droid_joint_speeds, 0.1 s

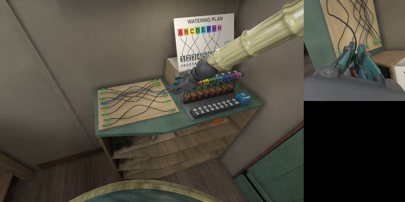R joints 141 15 26 117 8 -7 87, 713 11 1049, 29 51 -81, 95 -6 31, 10. Torso joints 668. Base. Camera 130 16 1520, 70 14 -70, 20 -98 0

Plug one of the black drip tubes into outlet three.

[-0.15, 0.65, 0.19, 0.28, 0.01, 0.58, -0.08, 1.00, 0.001, 0.000, 0.000, 0.00]
